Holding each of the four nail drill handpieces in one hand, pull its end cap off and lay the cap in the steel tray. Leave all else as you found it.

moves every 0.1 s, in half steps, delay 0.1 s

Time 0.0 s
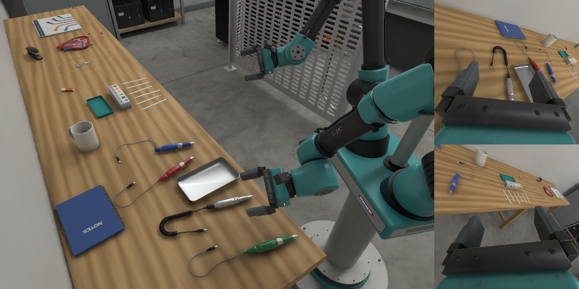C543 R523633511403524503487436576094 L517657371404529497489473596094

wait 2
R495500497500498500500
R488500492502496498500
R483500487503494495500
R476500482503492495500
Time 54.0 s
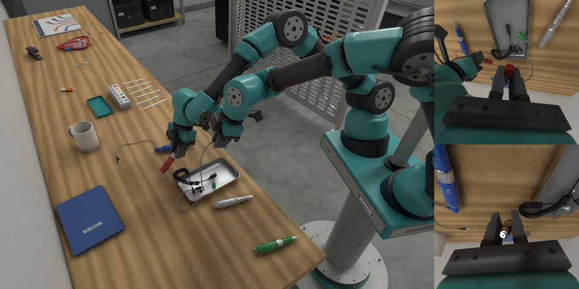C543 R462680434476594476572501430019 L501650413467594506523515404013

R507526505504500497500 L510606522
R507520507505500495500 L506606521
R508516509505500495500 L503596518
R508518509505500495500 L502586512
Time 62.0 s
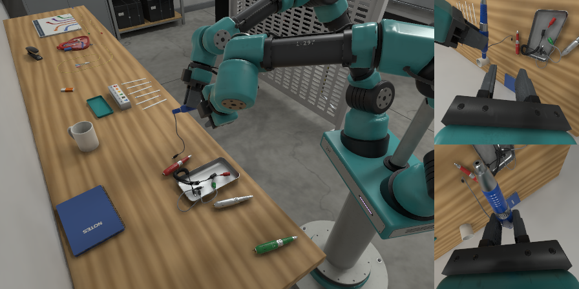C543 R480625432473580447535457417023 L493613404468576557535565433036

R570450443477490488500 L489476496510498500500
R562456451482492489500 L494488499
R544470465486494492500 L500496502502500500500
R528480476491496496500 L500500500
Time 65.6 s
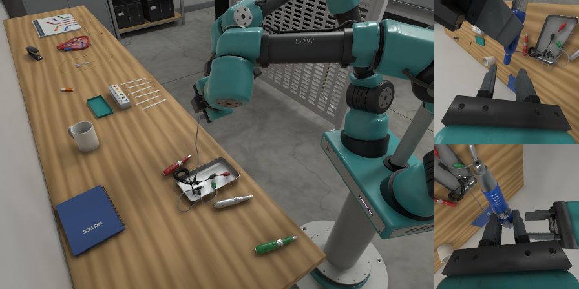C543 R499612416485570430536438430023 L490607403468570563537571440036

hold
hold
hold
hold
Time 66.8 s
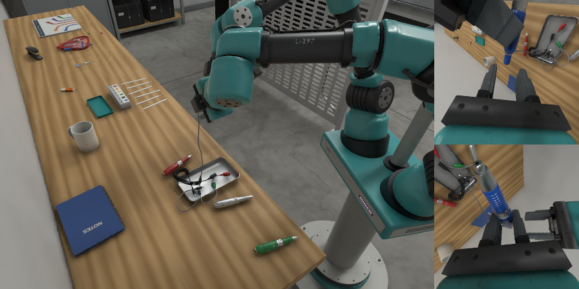C543 R499612416485570430536438430023 L490607403468570563537571440036

hold
hold
hold
hold
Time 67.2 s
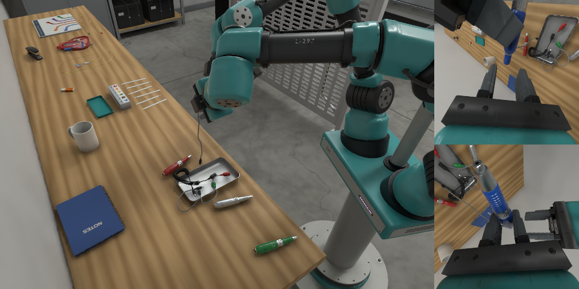C543 R499612416485570430536438430023 L490607403468570563537571440036

hold
hold
hold
hold
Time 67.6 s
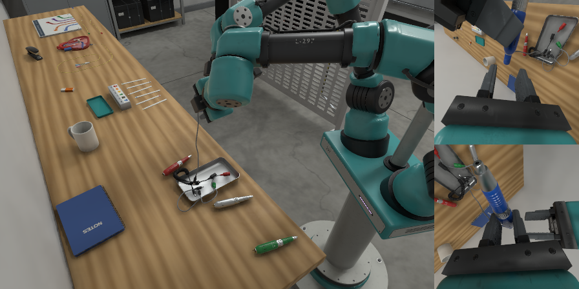C543 R499612416485570430536438430023 L490607403468570563537571440036

hold
hold
hold
hold
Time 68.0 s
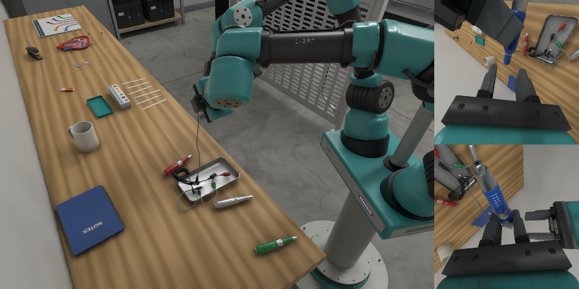C543 R499612416485570430536438430023 L490607403468570563537571440036

hold
hold
hold
hold
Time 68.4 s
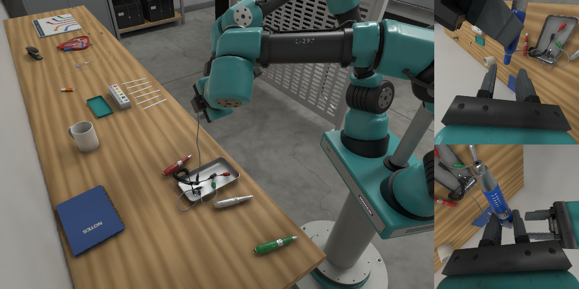C543 R499612416485570430536438430023 L490607403468570563537571440036

hold
hold
hold
hold
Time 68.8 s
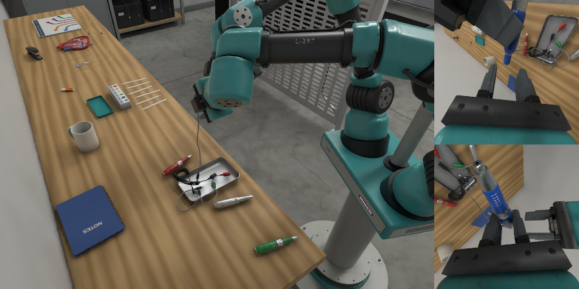C543 R499612416485570430536438430023 L490607403468570563537571440036

hold
hold
hold
hold
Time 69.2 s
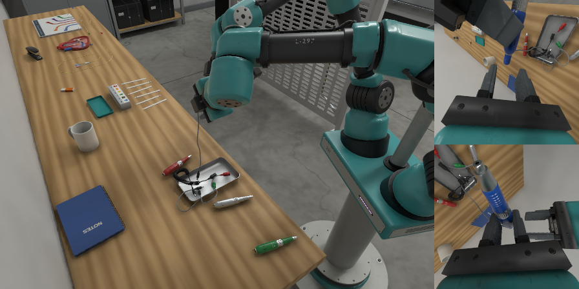C543 R499612416485570430536438430023 L490607403468570563537571440036

hold
hold
hold
hold
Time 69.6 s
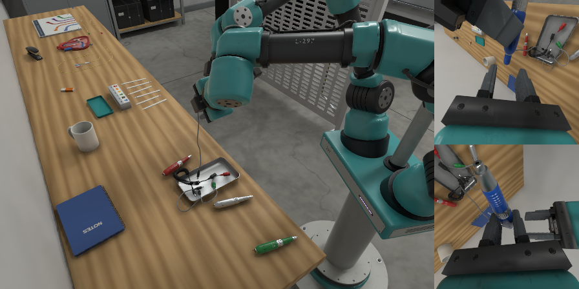C543 R499612416485570430536438430023 L490607403468570563537571440036

hold
hold
hold
L499504504
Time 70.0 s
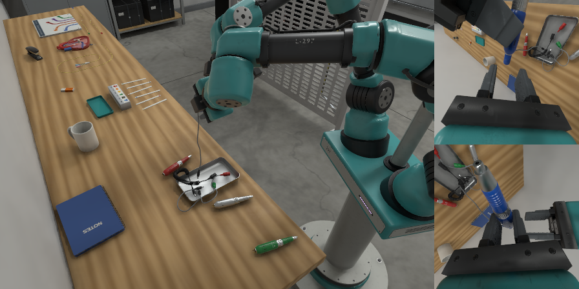C543 R499612416485570430536438430023 L490607403468570563537571440036

L496508509
L493516516
L490524520
L486528523
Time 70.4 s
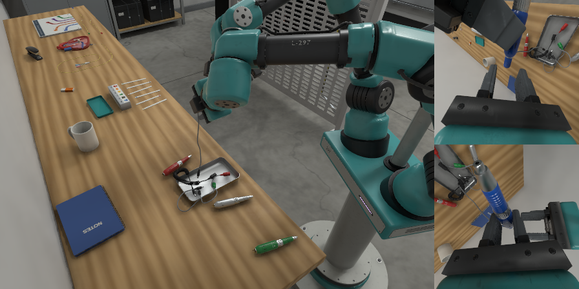C543 R499612416485570430536438430023 L489609406468570563537571440036

L486528523500500502464
L489520518
L494514511
L497506505
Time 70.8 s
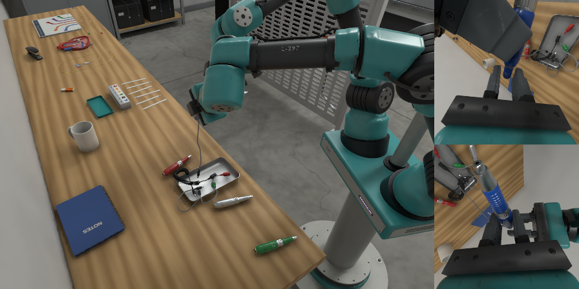C543 R499612416485570430536438430023 L487615410467570563537571440019

hold
hold
L498500498
L493500497
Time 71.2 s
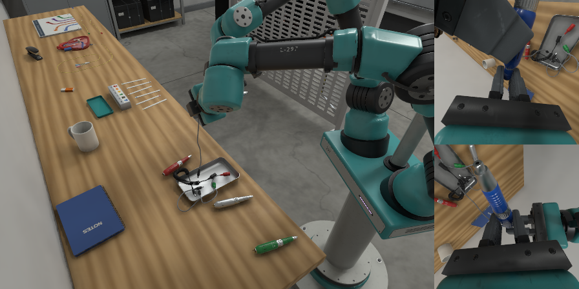C543 R499612416485570430536438430023 L486615411467570563537571440013

L488502492
L482502489500500500500
L477502486
L480502490
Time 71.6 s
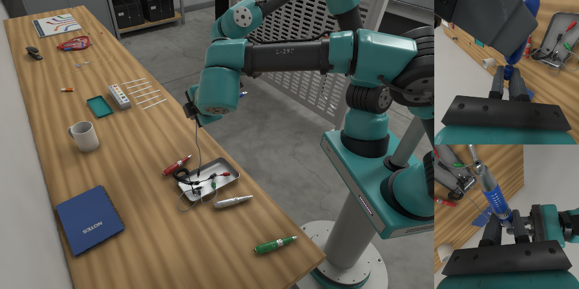C543 R499612416485570430536438430023 L484615409468570564537571440013

L486500492
L493498495
hold
hold
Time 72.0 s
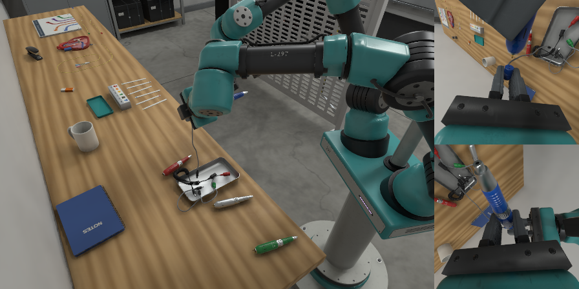C543 R499612416485570430536438430023 L481615408468570564537571440013

L500502500
hold
hold
hold
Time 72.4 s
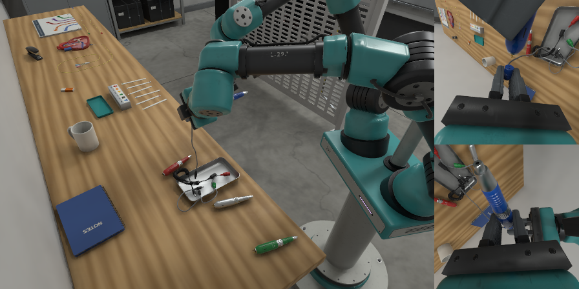C543 R499612416485570430536438430023 L481615408468570564537571440013

hold
hold
hold
hold
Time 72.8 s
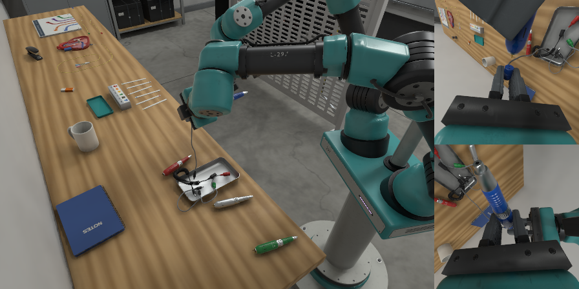C543 R499612416485570430536438430023 L481615408468570564537571440013

hold
hold
hold
hold
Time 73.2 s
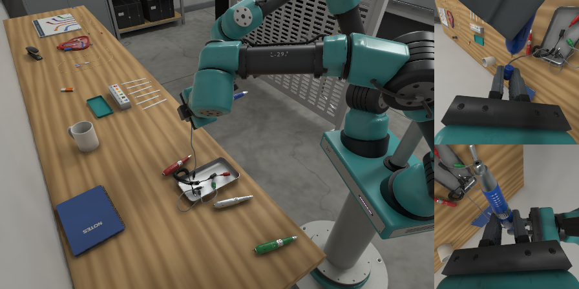C543 R499612416485570430536438430023 L481615408468570564537571440013

hold
hold
R493508505 L500510500496498499500
R484520513504502501500 L500524498492498500500
R470540524509504504500 L500548498484498499500
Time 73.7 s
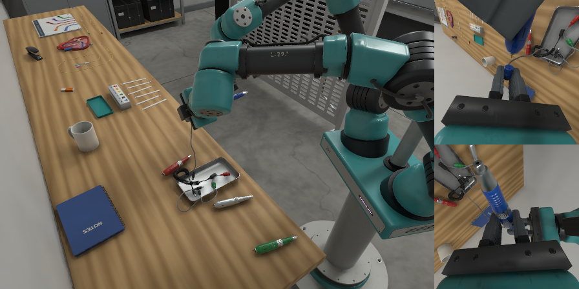C543 R499612417485570430536438430023 L481616408468571563537570440013

R460556534513506506500 L502568500477496496500
R448572545516506507500 L505588507471492496500
R440578548518508511500 L513596514467492496500
R439582551520508510500 L521600526464492495500
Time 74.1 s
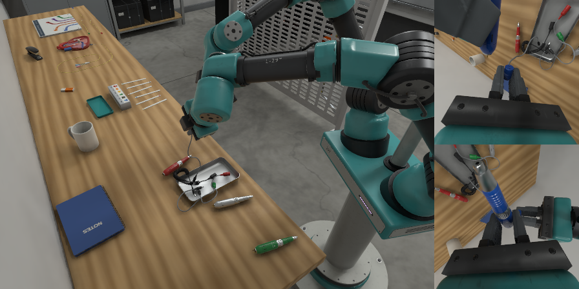C543 R490624424480575437536446424023 L482630408468581550541559430013

R440580548520508508500 L532598537464492495500
R440578548520508508500 L537598544465492497500
R442576548518508511500 L538592548467492496500
R442576548518508511500 L538592550469492496500
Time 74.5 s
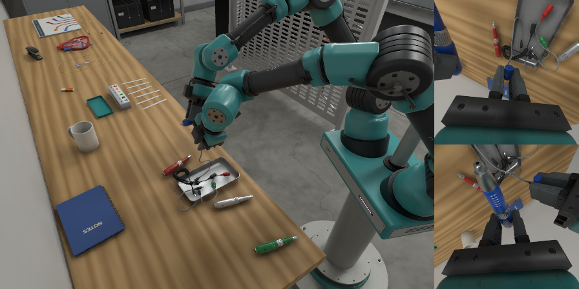C543 R477642435472582450534460415023 L488652415469592525547538420013

R442576548518508511500 L537594546469492496500
R441580550520508510500 L532596539467494496500
R441580550520508510500 L526592530469494496500
R442582548520508510500 L515582515473494495500
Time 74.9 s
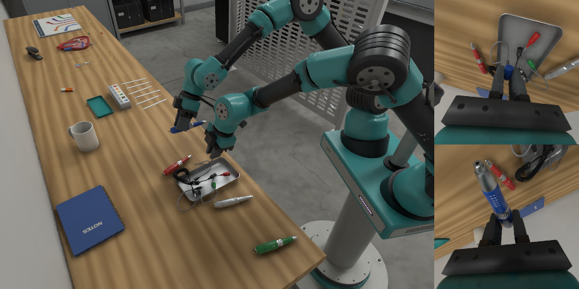C543 R464659445463586464532475408023 L496672424471596500552516416013

R446580545518508511500 L507566507479494496500
R460574534518508509500 L502546502487496498500
R474568523516506509500 L502530500
R486560511514504508500 L502518500498500500500
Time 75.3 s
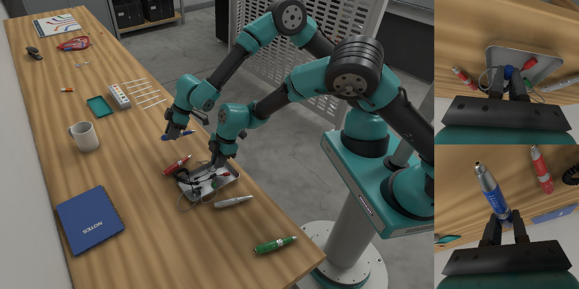C543 R453676455456587479527491404023 L498687427474595483555501417013

R493554507509504506500 L500512500
R498540500505504503500
R500526500502502502500 L500504498
R502514498
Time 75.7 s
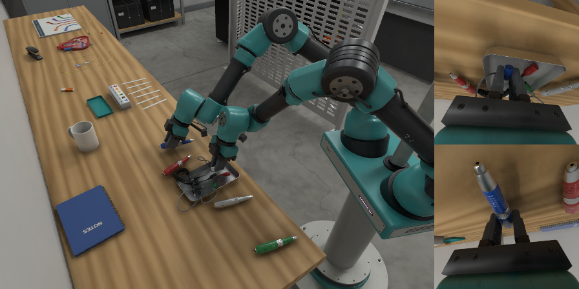C543 R451688457452587487524499403023 L498689427473595482555500417013

R502510500
R500504500
hold
hold
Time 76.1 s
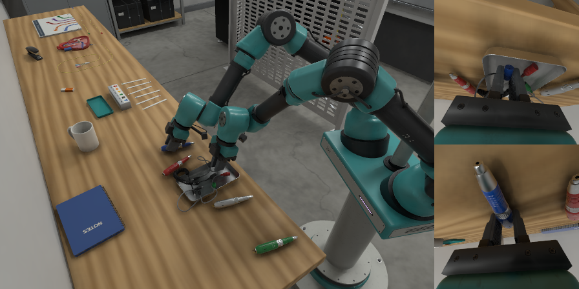C543 R451690457451587488524500403023 L498689426473595482555500417013

R500500500500500500515 L498502500500500500511
hold
hold
hold
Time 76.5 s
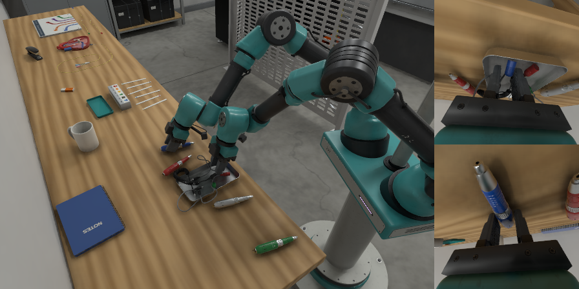C543 R451690457451587488524500403034 L498690427473595482555500417024

hold
hold
R500490500 L502488500
R500474502 L502474498
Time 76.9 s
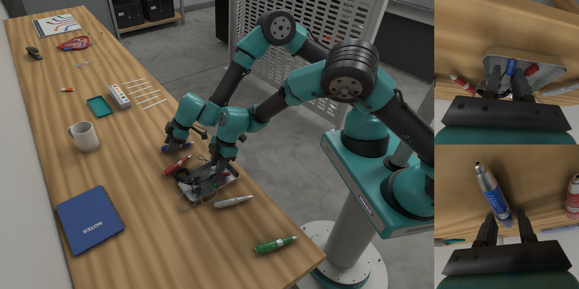C543 R451690457451587488524500403038 L498690427473595482555500417024

R505448503 L504448497
R510426508 L509428492
R524412520 L525414481
R537414532500500500522 L541414470500500500536
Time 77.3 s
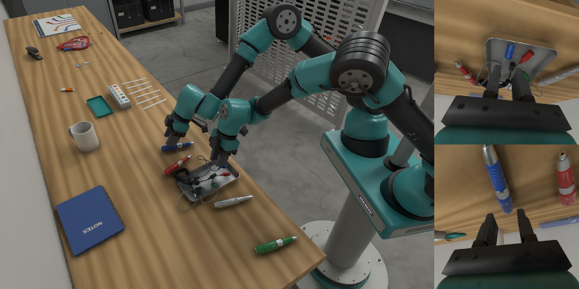C543 R452680458451586487524500403038 L499679426473595482555500417024

R551422543 L555420459
R561434553 L563432449
R564440557 L567440448
R561448549 L562448453
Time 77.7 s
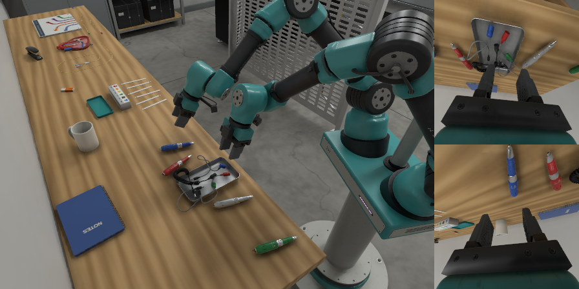C543 R463663467451586487524500403060 L510662417473595483555500416047

R548460539 L548460462
R532474528 L533474473
R517488515 L518486486
R505494505 L505494495
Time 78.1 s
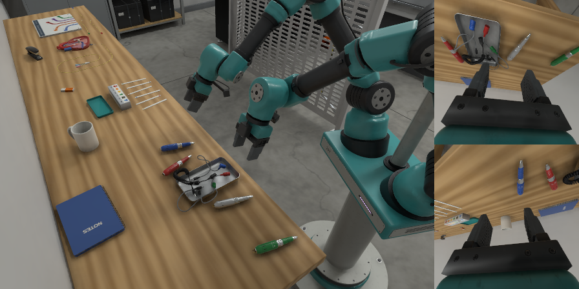C543 R473654476451586487524500403060 L521653409473595483555500417060

L500500498
R500500500
hold
hold
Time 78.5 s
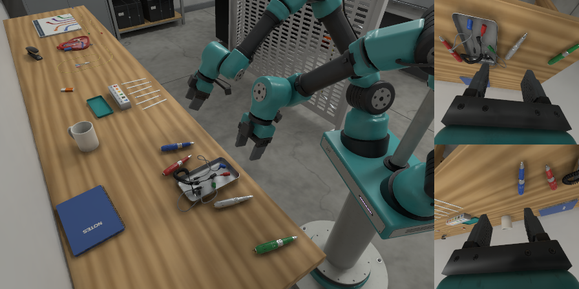C543 R474653476451586487524500403060 L522652408473595482555500417060

hold
hold
hold
hold
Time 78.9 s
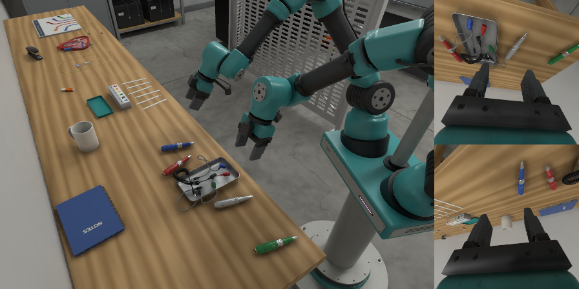C543 R474653476451586487524500403060 L522652408473595482555500417060

hold
hold
hold
hold
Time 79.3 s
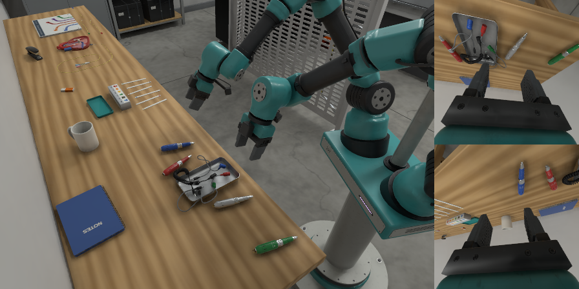C543 R474653476451586487524500403060 L522652408473595482555500417060

done
